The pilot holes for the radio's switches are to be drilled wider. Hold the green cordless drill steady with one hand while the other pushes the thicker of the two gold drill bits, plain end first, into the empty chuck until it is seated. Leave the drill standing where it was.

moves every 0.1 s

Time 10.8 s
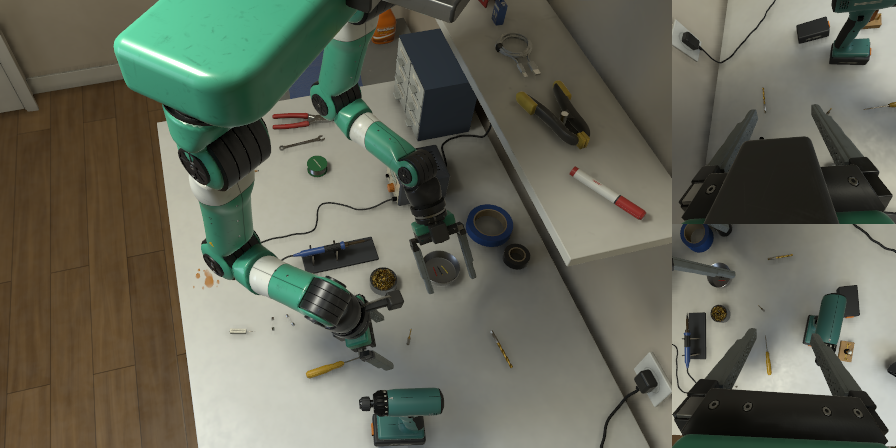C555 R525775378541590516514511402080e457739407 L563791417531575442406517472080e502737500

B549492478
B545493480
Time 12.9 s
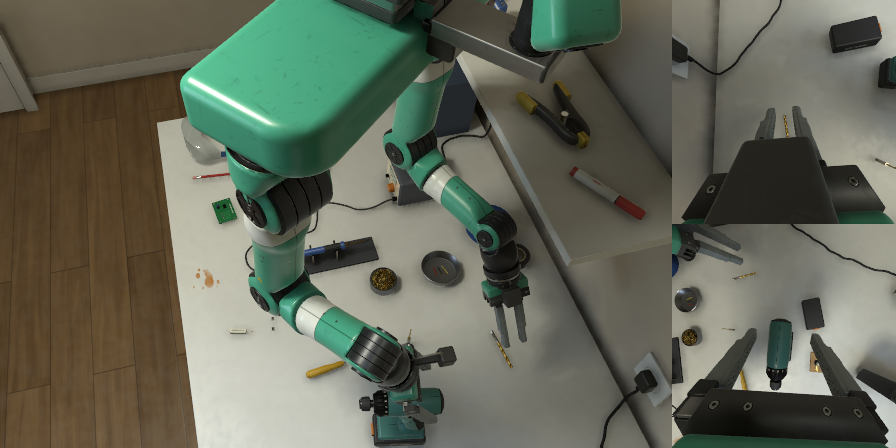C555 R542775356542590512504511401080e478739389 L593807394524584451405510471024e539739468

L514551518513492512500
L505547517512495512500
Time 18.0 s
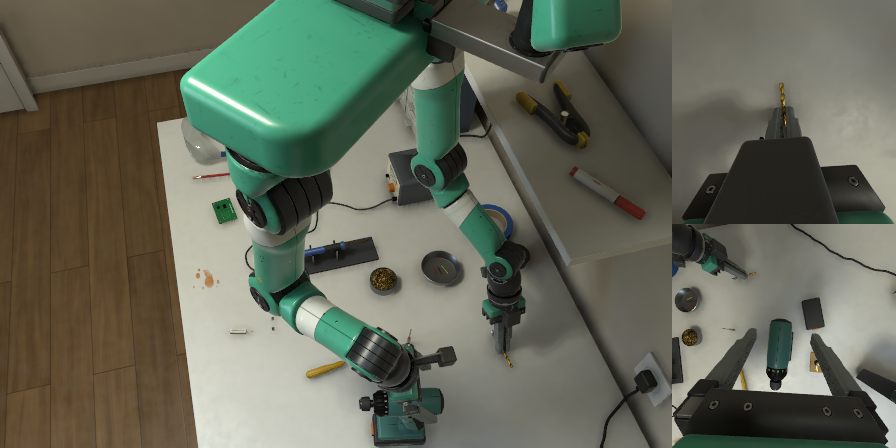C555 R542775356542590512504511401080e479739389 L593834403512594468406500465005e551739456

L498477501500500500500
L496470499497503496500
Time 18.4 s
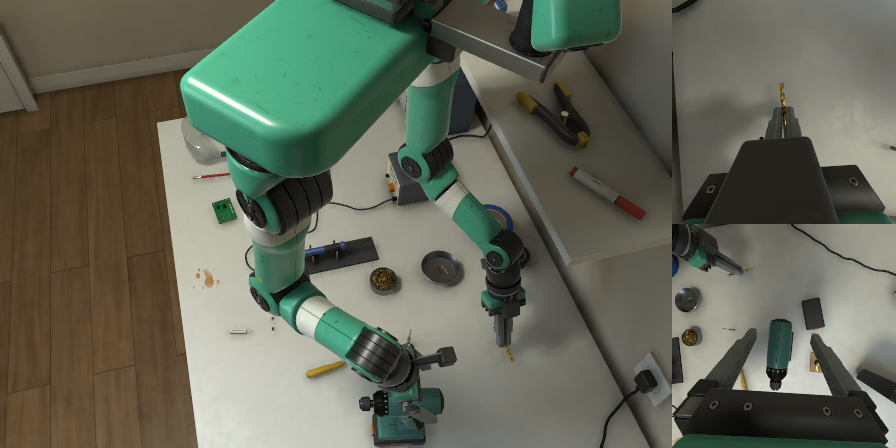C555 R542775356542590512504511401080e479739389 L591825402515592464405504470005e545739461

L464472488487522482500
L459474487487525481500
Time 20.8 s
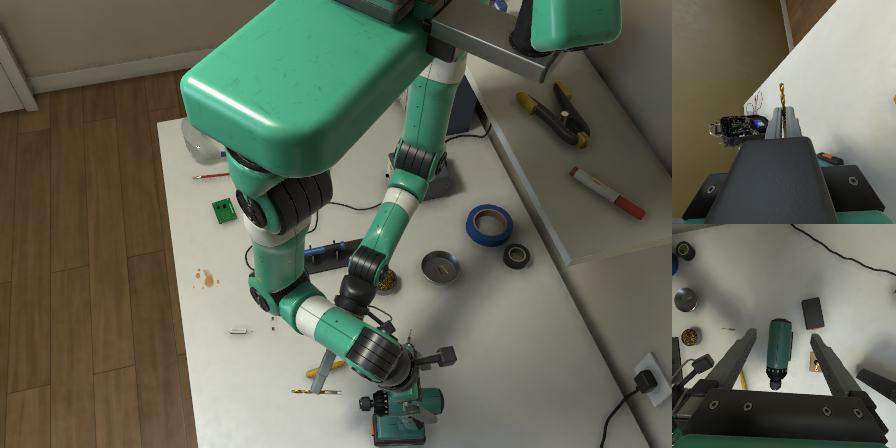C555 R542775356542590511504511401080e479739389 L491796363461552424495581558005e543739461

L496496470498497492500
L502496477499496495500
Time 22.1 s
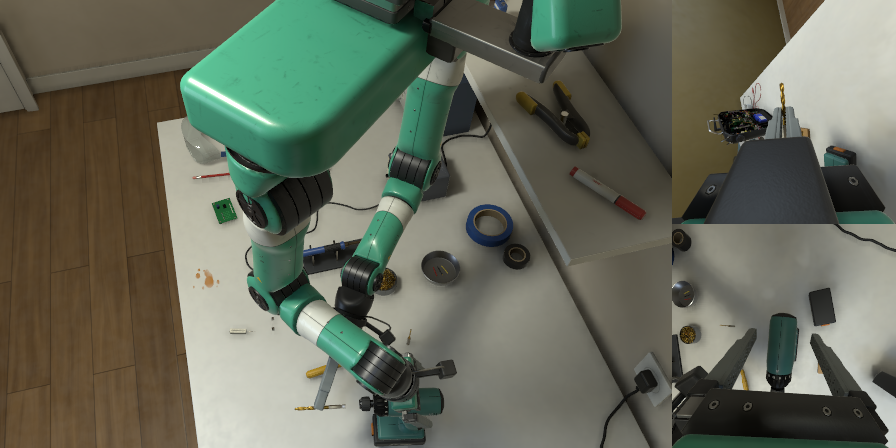C555 R542788358537591517504516401080e478739390 L494795357468558425497579562005e540739455

R507529505 L509498501
R508522504 L509499501
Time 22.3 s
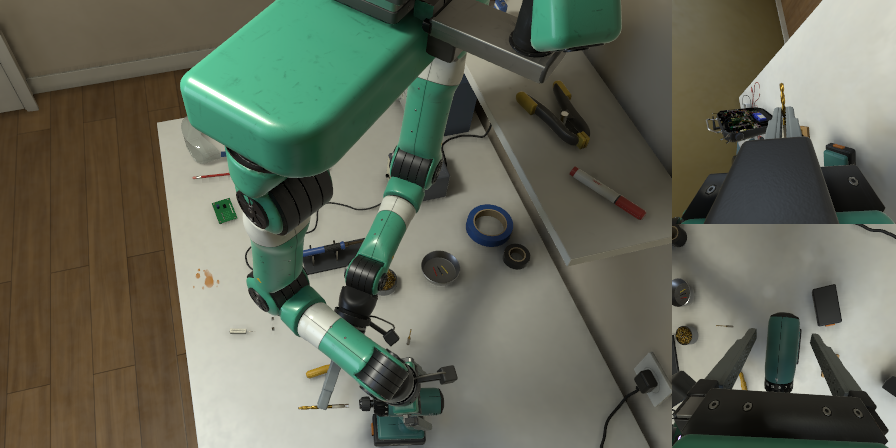C555 R543793359536592517504517402080e478739389 L496794357468558425497578562005e540739455

R508515503499500500500 L507500501
R506509502 L506501500
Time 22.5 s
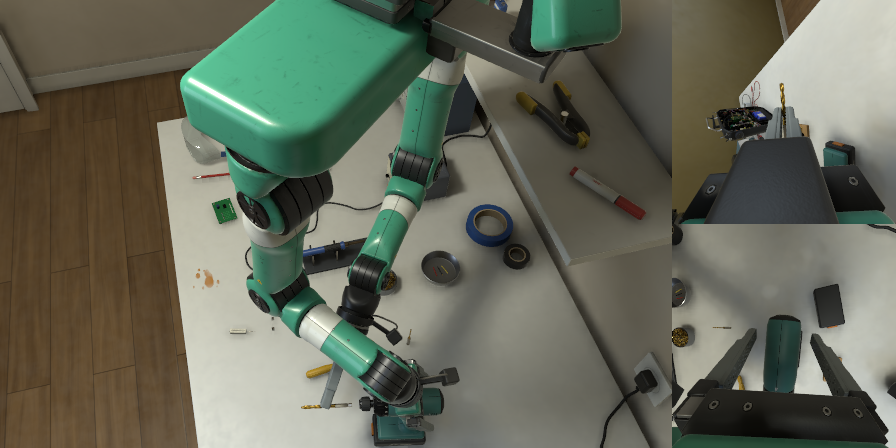C555 R544796359536592517504517402080e478739389 L497794357468558425497578562005e541739456

R504505501
hold
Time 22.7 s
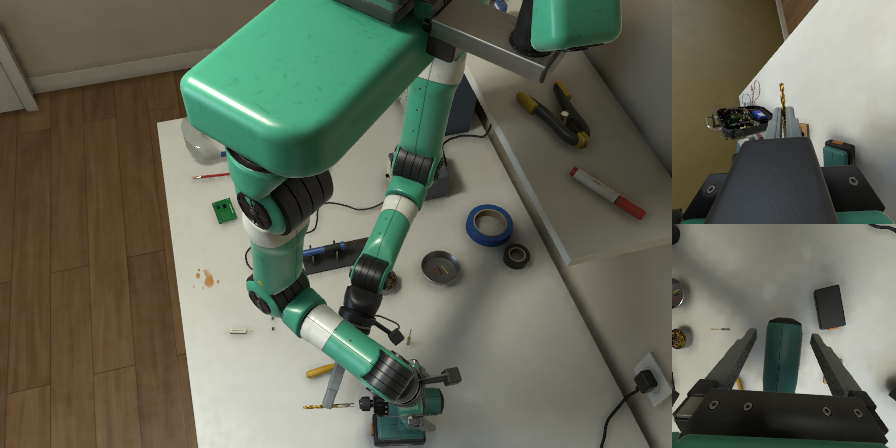C555 R545797360536592517504517401080e478739389 L498795357468558425497578562005e541739456

R501501500500500499500
hold
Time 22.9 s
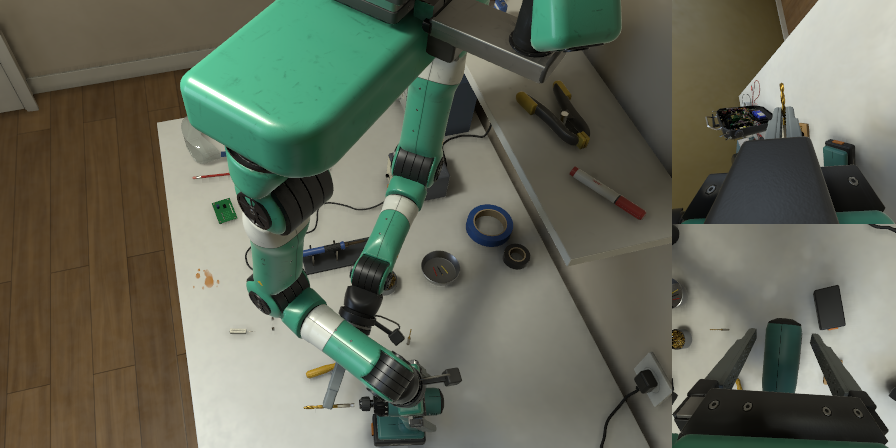C555 R545798360536592517504516401080e478739389 L498795357468558425497578562005e541739456

hold
hold
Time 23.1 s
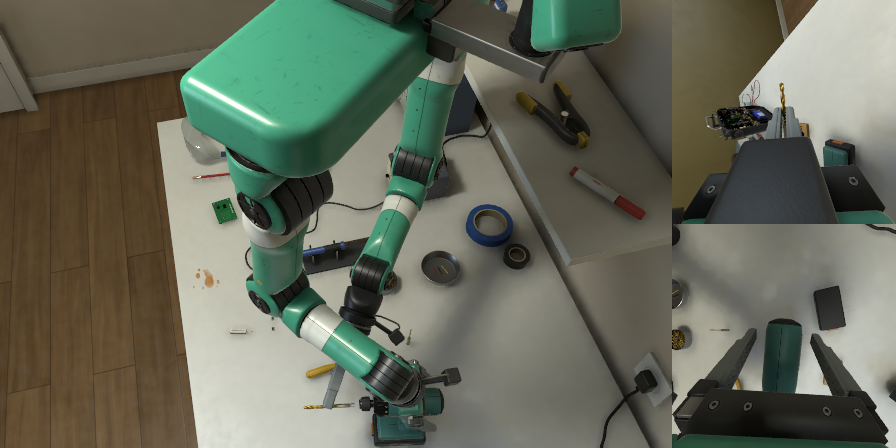C555 R545798360537591517504517401080e478739389 L498795357468558425497578562005e541739456

R500499500500500500460
R500499500500500500460
R500500500500500500460
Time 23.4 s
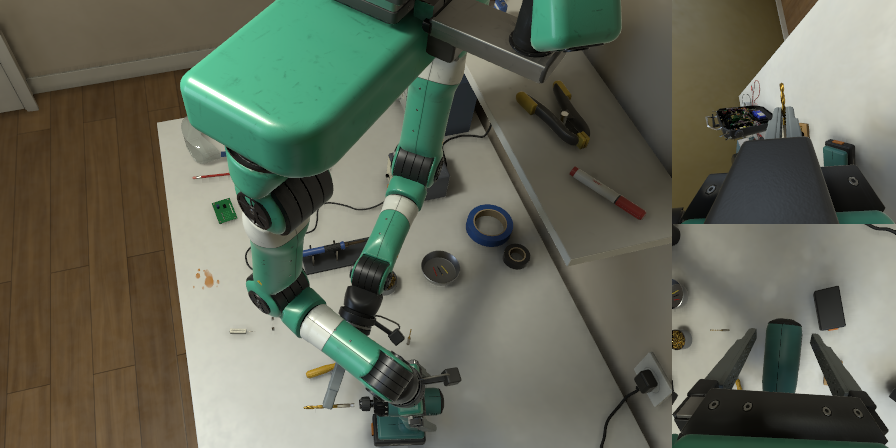C555 R545797360537591517504517401076e478739389 L498795357468558425497578562005e541739456

R500500500500500500460
R500500500500500500460
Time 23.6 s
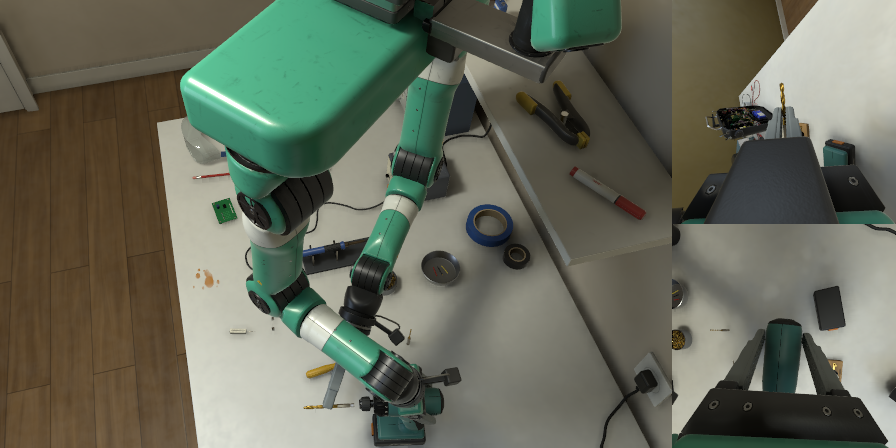C555 R545798360537591517504517401049e478739389 L498795357468558425497578562005e541739456

R500500499500500500460
R500500499500500500490
R500500499500500500490
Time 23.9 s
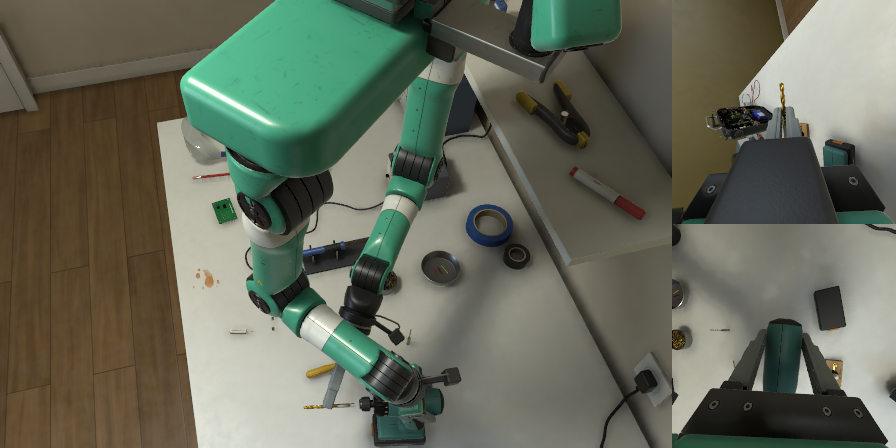C555 R545798360537591517504517401049e478739389 L498795357468558425497578562005e541739456

R500500499500500500490
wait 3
R500500500 L501500500
L502500501
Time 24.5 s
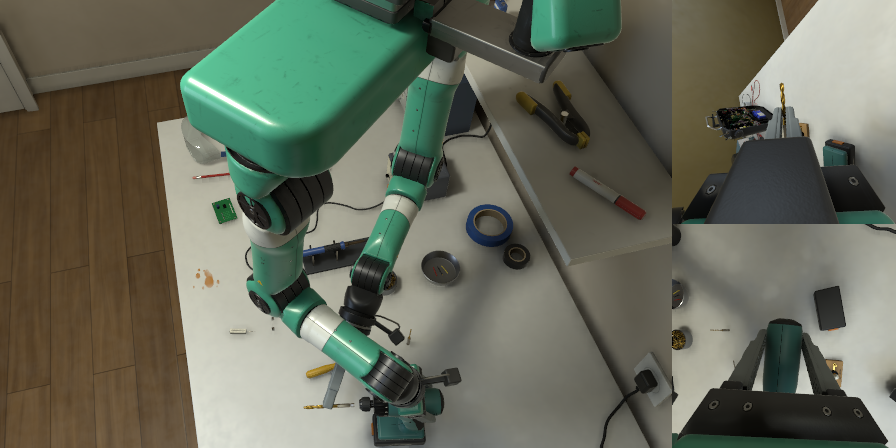C555 R545798360537591517504517402049e478739389 L498795357468558425497578562005e541739456

L504500501
L504500501
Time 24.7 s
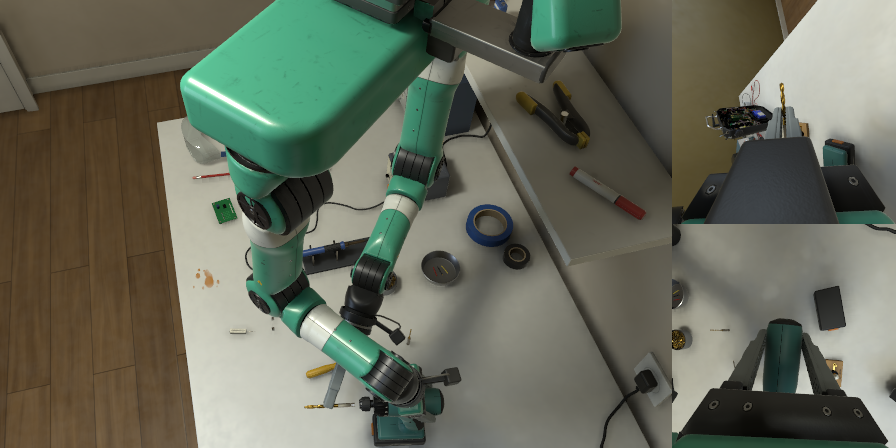C555 R545798360537591517504517401049e478739389 L498795357468558425497578562005e541739457

L504500500
L504500500
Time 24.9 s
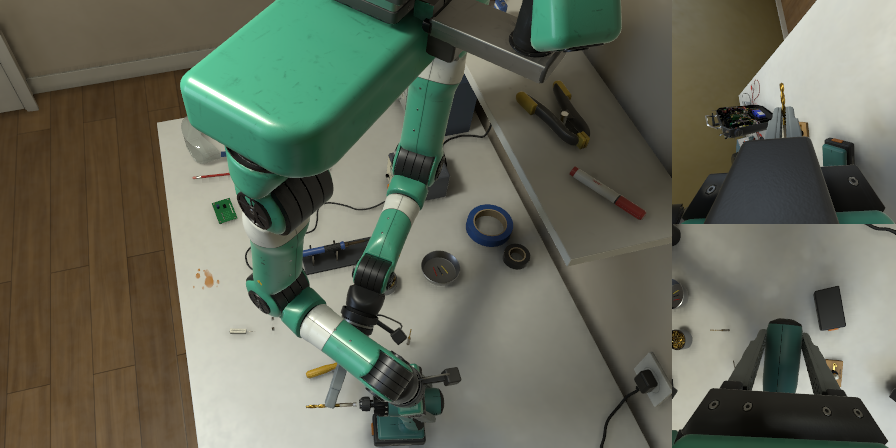C555 R545798360537591517504517401049e478739389 L499795357468558425497578562005e541739457

hold
L503500500
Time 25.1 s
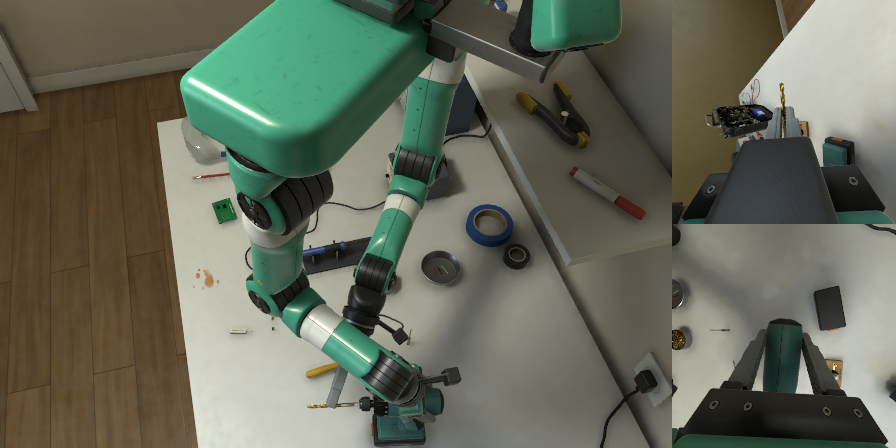C555 R545798360537591517504517401049e478739389 L499795357468558425497578562005e541739457

L502500500
L502500500
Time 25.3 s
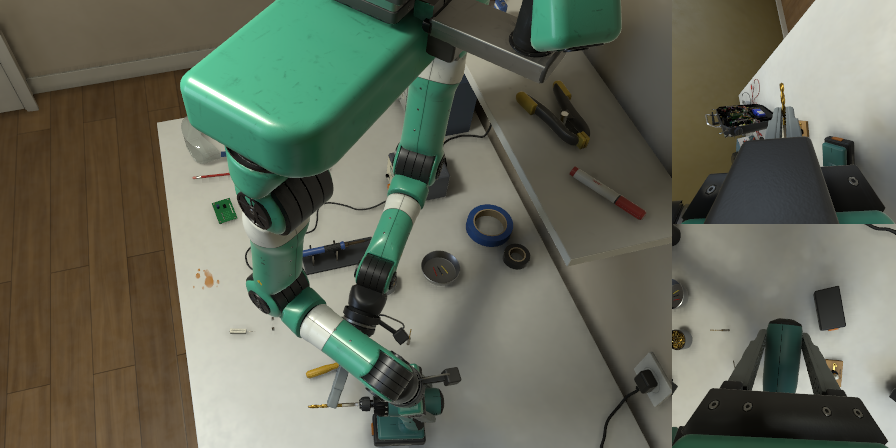C555 R545798360537591517504517401049e478739389 L500795357468558425497578562005e542739457

L502500500
L503500500
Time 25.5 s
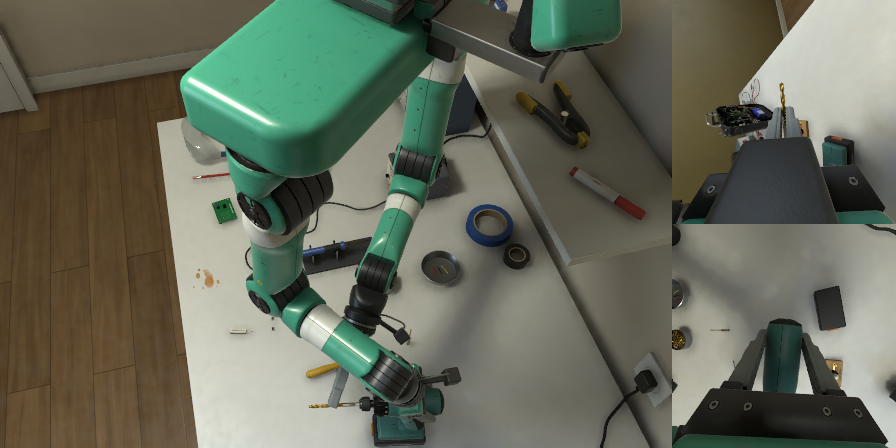C555 R545798360537591517504517401049e478739389 L500795358468558425497578562005e542739457

L503500500
L504500500
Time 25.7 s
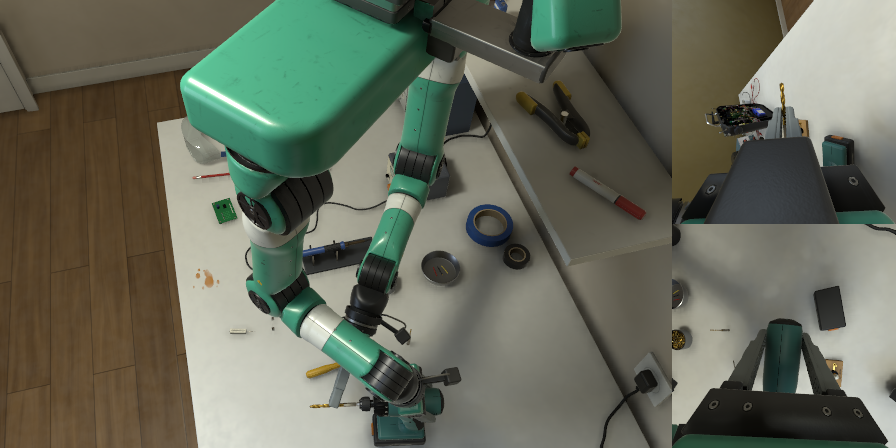C555 R545798360537591517504517401049e478739389 L501795358468558425497578562005e542739458

L505500500
L506500500
